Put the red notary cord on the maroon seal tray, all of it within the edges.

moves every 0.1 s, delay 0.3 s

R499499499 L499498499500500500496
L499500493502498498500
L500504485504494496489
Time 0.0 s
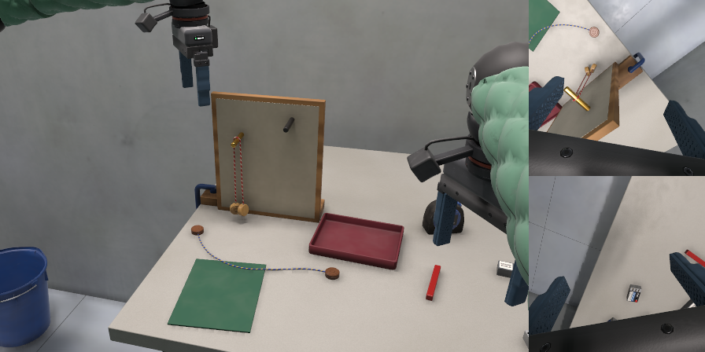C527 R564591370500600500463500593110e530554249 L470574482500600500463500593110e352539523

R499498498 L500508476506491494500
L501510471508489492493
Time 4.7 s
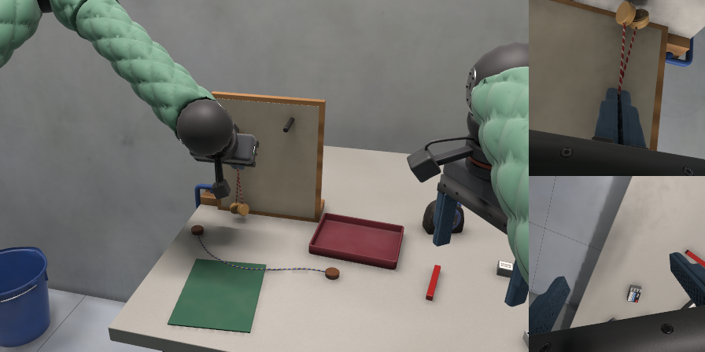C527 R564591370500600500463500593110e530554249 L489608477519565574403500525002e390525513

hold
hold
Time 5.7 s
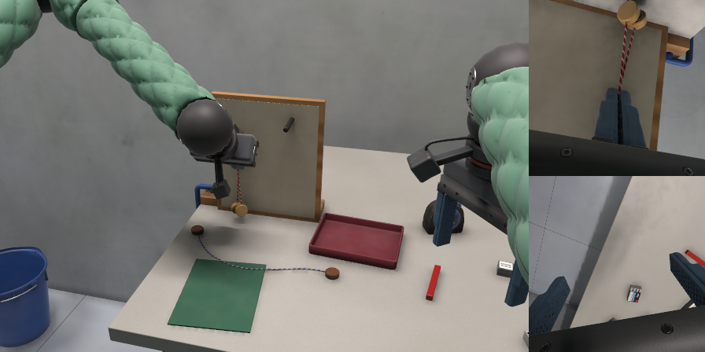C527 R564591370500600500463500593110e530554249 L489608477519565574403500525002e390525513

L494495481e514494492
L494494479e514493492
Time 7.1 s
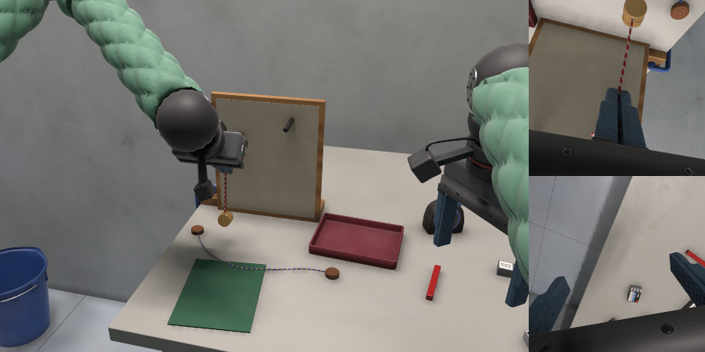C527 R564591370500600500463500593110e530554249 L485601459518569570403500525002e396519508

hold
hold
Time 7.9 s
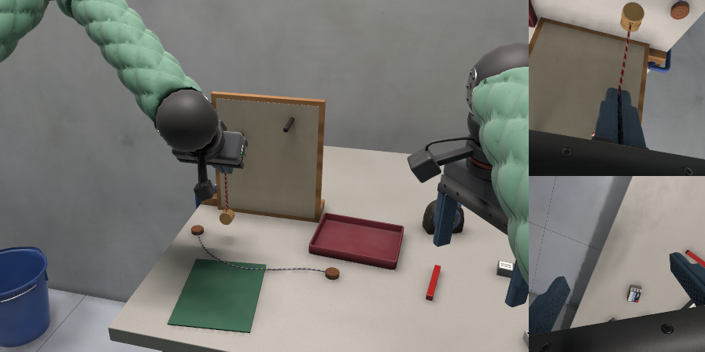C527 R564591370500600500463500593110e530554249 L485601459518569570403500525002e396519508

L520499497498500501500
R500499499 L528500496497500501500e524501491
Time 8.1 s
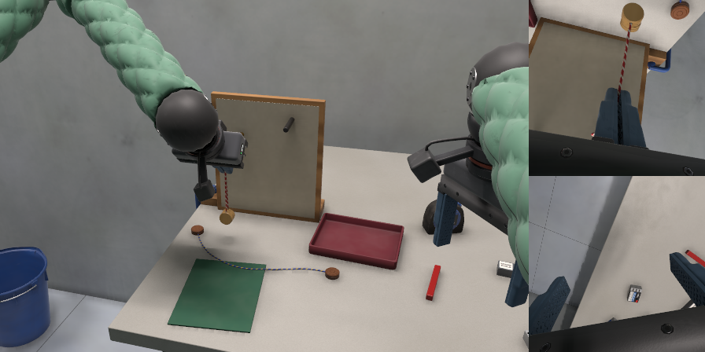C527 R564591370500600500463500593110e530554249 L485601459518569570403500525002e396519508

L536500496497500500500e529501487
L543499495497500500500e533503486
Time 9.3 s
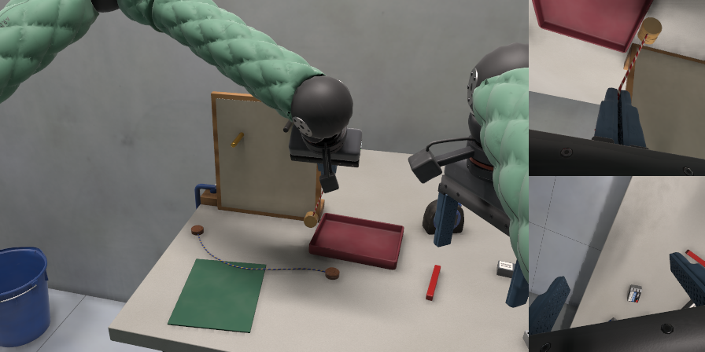C527 R564591370500600500463500593110e530554249 L531603455515579560403500524002e425522495

hold
hold
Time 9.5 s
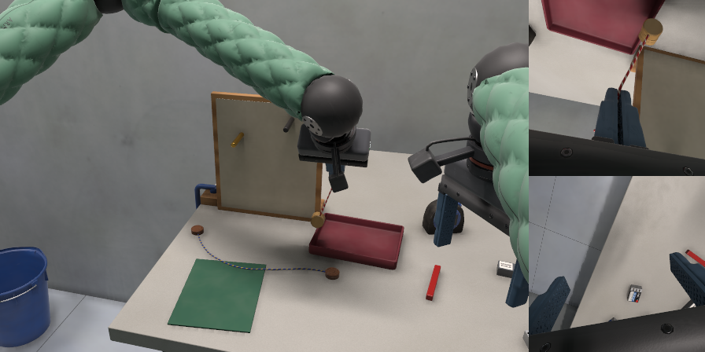C527 R564591369500600500463500593110e530554249 L535603454515579559403500525002e427522494

hold
hold
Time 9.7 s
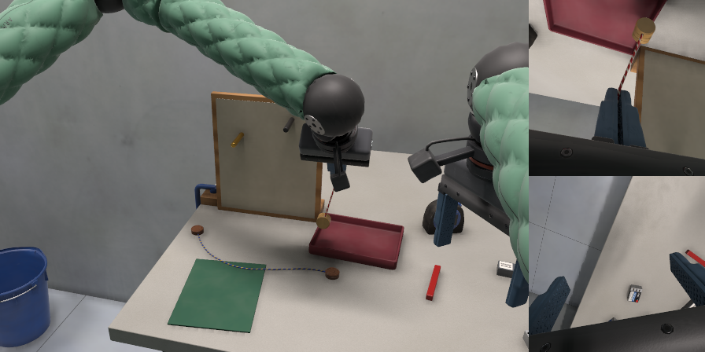C527 R564591369500600500463500593110e530554249 L535603454515580559403500525002e428522493

L498499501
hold
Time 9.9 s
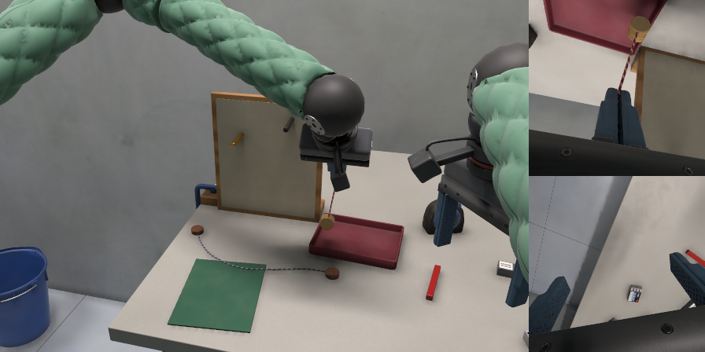C527 R564591369500600500463500593110e530554249 L535603454515580559403500525002e428522493

hold
hold
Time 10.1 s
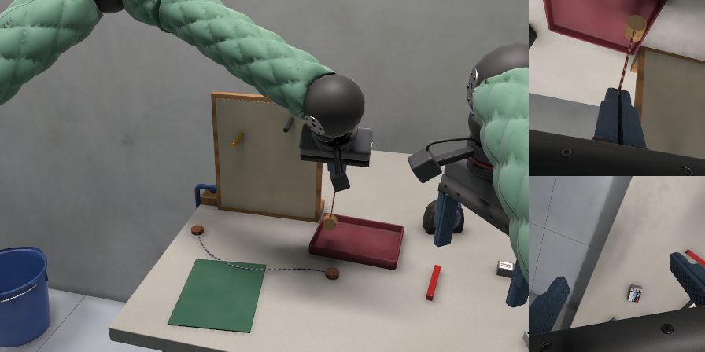C527 R564591369500600500463500593110e530554249 L535603454515580559403500525002e428522493

hold
hold
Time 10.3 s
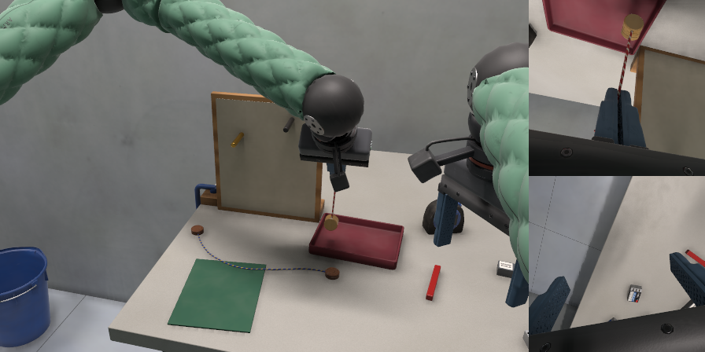C527 R564591370500600500463500593110e530554249 L535603455515580559403500525002e428522493

hold
hold
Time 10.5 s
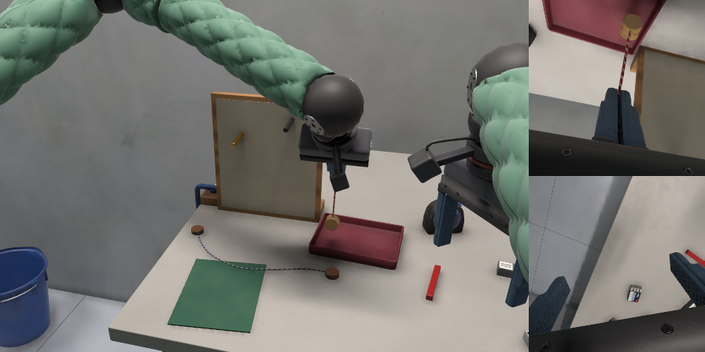C527 R564591370500600500463500593110e530554249 L535603455515580559403500525002e428522493

L499506500
L500514500
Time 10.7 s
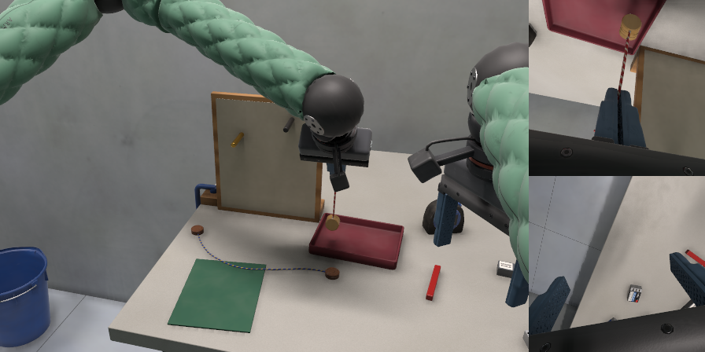C527 R564591370500600500463500593110e530554249 L535603455515580559403500525002e428522493

L502521499
L506522497e517514494
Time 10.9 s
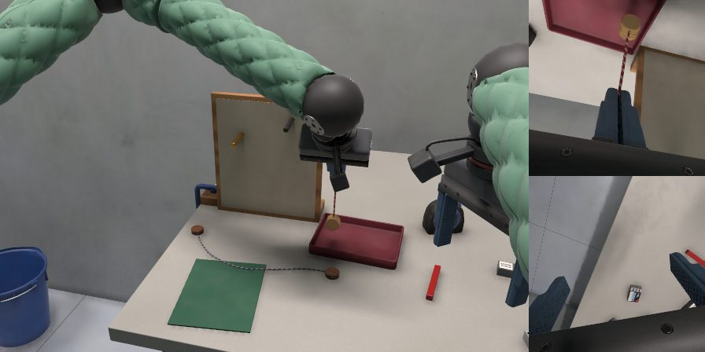C527 R564591370500600500463500593110e530554249 L535603455515580559403500525002e428522493

L516517494499500499500e522513489
R499498499 L524510492498500500500e526513486
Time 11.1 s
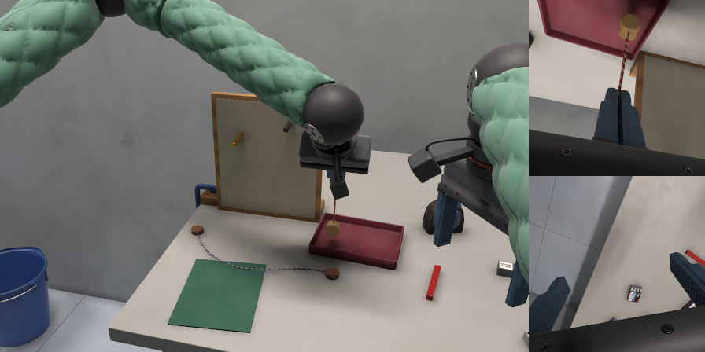C527 R564591369500600500463500593110e530554249 L535607455515580559403500525002e429524494

L527508490
L528511490498500500500
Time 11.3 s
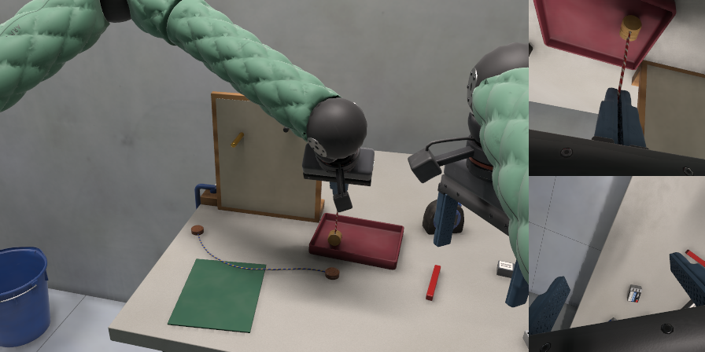C527 R564591370500600500463500593110e530554249 L537612454515580559403500525002e431526493

L525516491497500500500
L520520493497501500500
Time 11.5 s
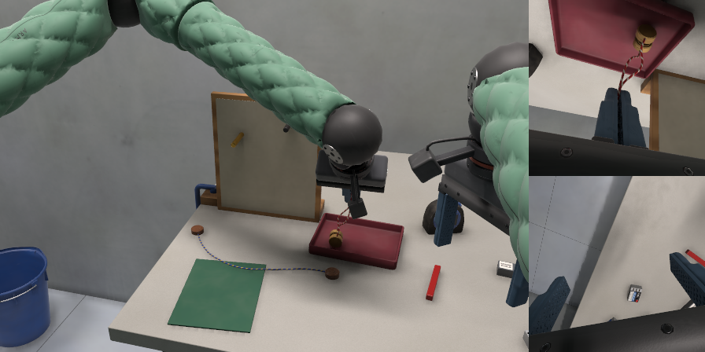C527 R564591369500600500463500593110e530554249 L542614453514580558403500524002e436528490

R498498501 L510524496497501500500e517520493
R498498501 L502526498497500500500e512519497
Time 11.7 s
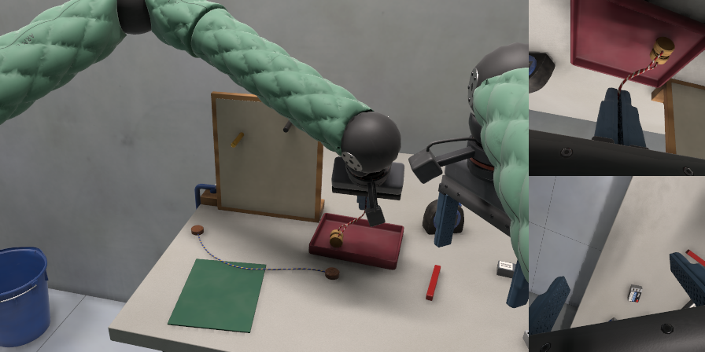C527 R564591369500600500463500593110e530554249 L548616450514581557403500524002e441530487

L497522500498500500500e508518500
L495519500498500500500e507516500
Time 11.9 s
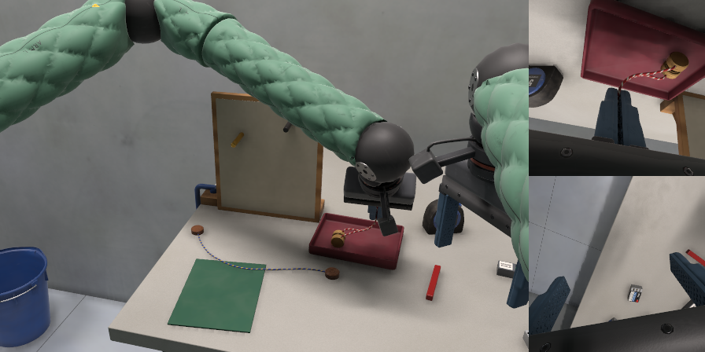C527 R564591369500600500463500593110e530554249 L553621449514583555403500524002e445534485

L494515501e506514500
L495512501
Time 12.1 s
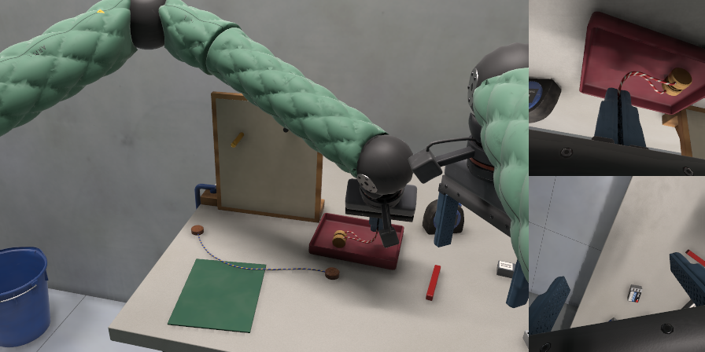C527 R564591369500600500463500593110e530553249 L554627448513584553403500524002e446537485

L497506501
hold
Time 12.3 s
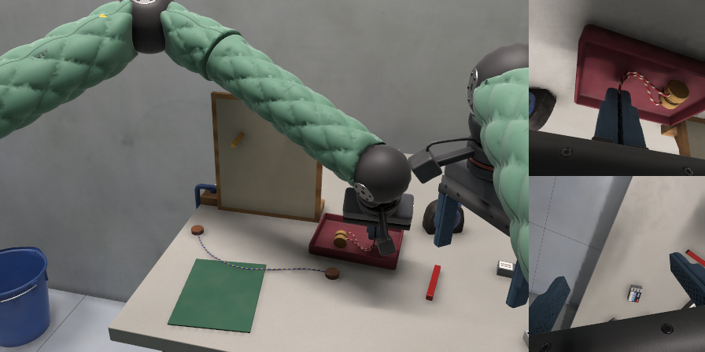C527 R564591369500600500463500593110e530554249 L553632448513585552403500524002e447539486

hold
hold
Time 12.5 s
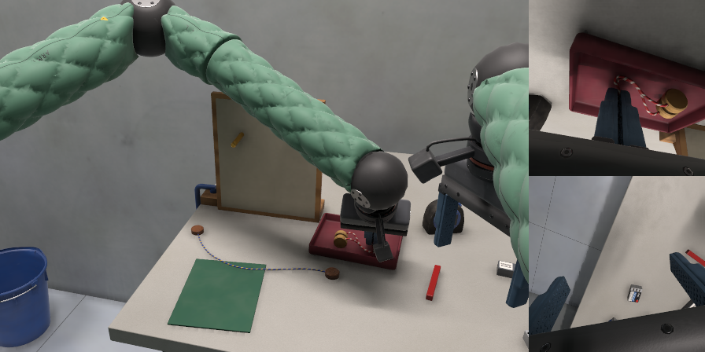C527 R564591369500600500463500593110e530554249 L552635449513585552403500524002e447540486

hold
hold
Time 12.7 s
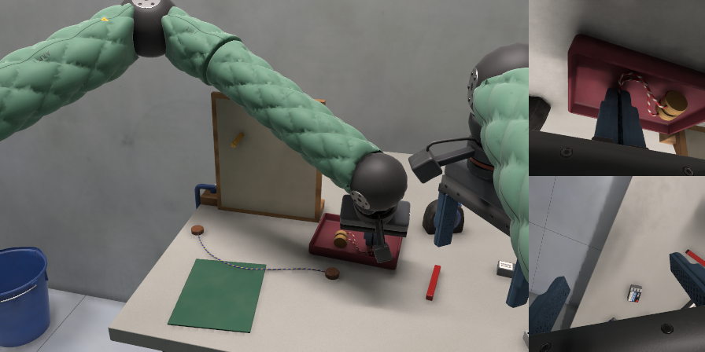C527 R564591369500600500463500593110e530554249 L552635449513585552403500524002e447540486

hold
hold
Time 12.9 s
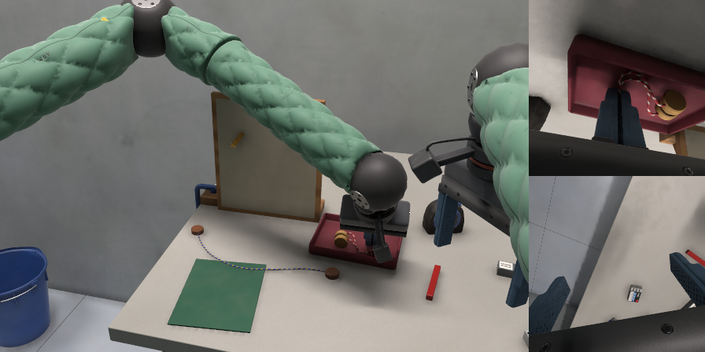C527 R564591369500600500463500593110e530554249 L552635449513585552403500524002e447540486

hold
L498499500500500500524
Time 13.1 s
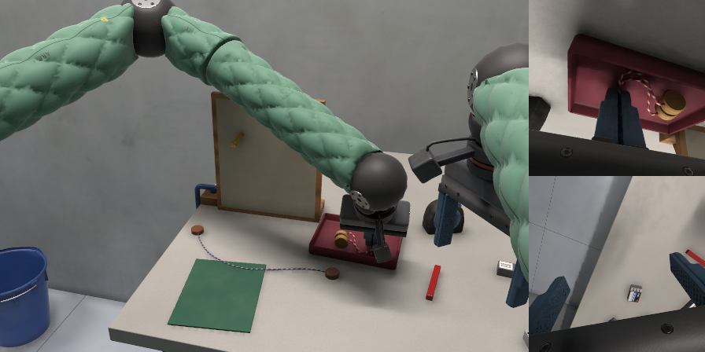C527 R564591369500600500463500593110e530554249 L552635449513585552403500524002e447540486

hold
L499498500
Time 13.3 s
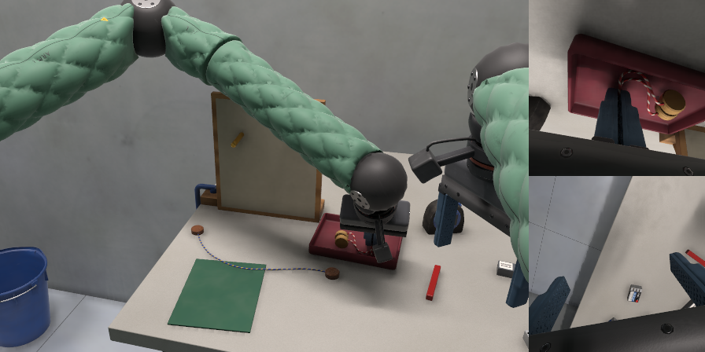C527 R564591369500600500463500593110e530554249 L552635449513585552403500524002e447540486

hold
hold
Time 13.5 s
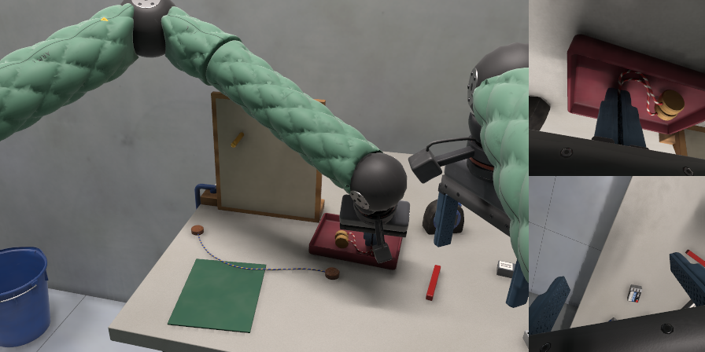C527 R564591369500600500463500593110e530554249 L552635449513585552403500524003e447540486

L498492497
L496484492500500500509
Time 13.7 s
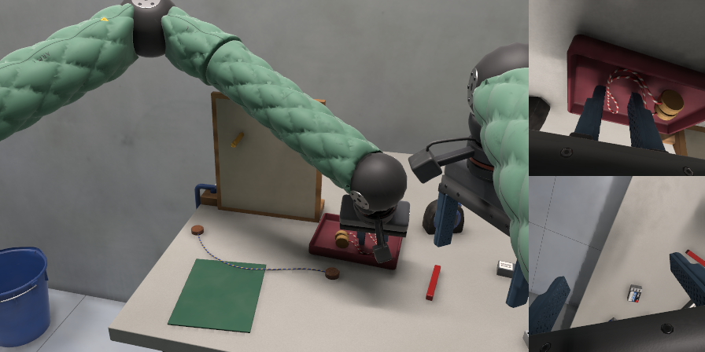C527 R564591369500600500463500593110e530554249 L552635449513585552403500524026e447541486

L495474486498500501500
L494465481496500501514e501491495
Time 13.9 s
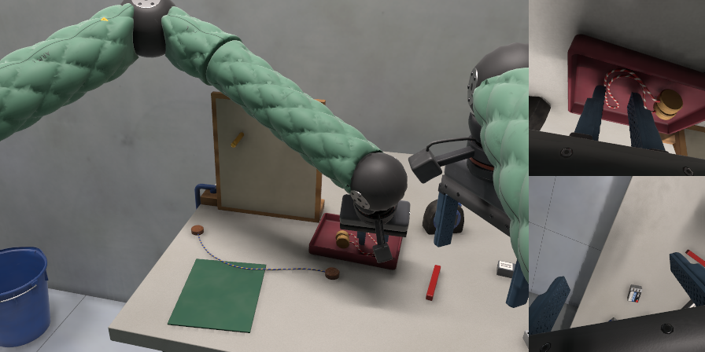C527 R564591369500600500463500593110e530554249 L552635448513585552403500524026e447540486

L493460478491500502500e498491498
L492460478487500504506e496495502
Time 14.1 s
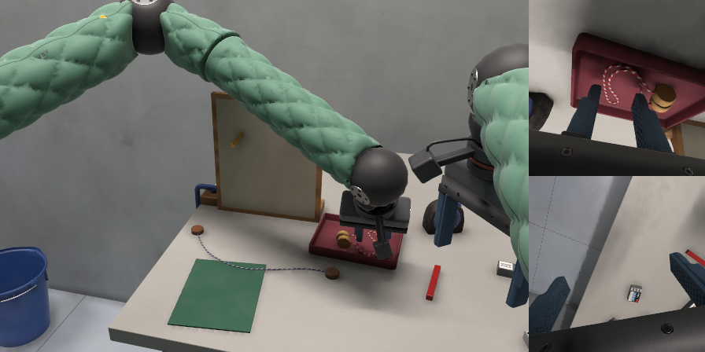C527 R564591370500600500463500593110e530554249 L552632447513585552403500524035e446539486

L494468484488500504500e498500502
L496478489491500503500e500503501
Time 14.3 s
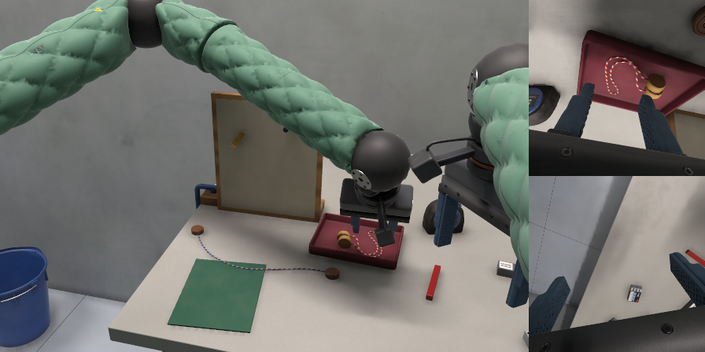C527 R564591369500600500463500593110e530554249 L550623441512587548403500525049e445536486

L498488494495500501500
hold
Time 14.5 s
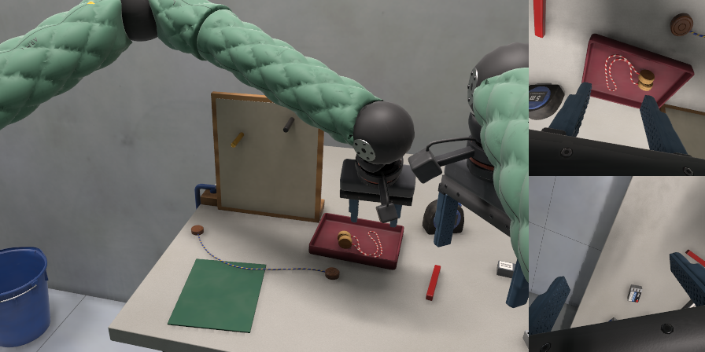C527 R564591369500600500463500593110e530553249 L549616438510591541403500525055e443533487

hold
hold
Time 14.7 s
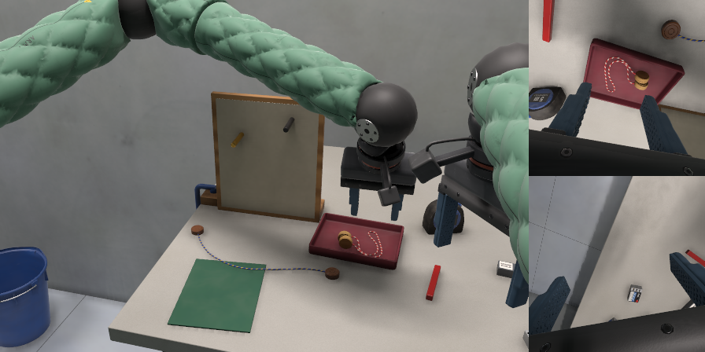C527 R564591369500600500463500593110e530554249 L549611435508594534403500525055e442533487

hold
hold
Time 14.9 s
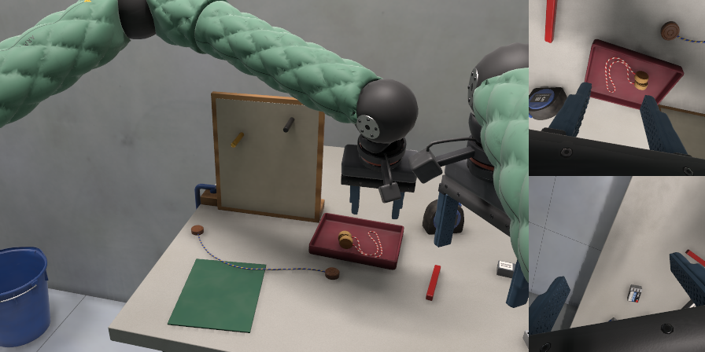C527 R564591369500600500463500593110e530554249 L549611435508594533403500525055e442533488

hold
hold
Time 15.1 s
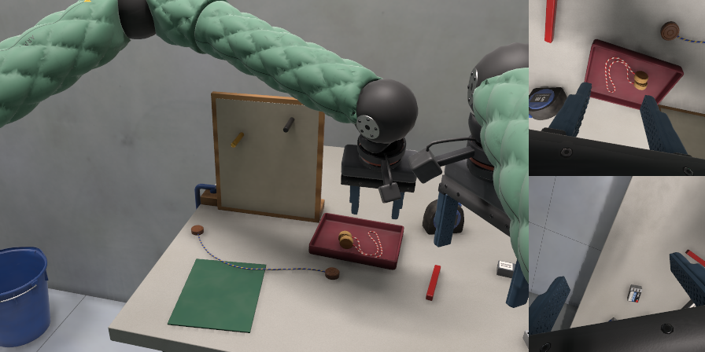C527 R564591369500600500463500593110e530554249 L549611435508594533403500525055e442532488

hold
hold
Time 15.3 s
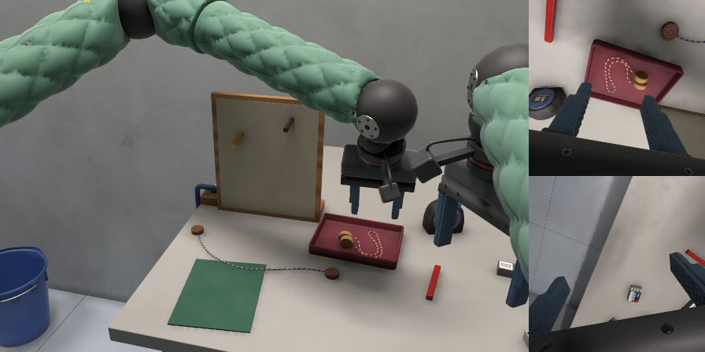C527 R564591369500600500463500593110e530554249 L548611435508594533403500525055e442532488

hold
hold
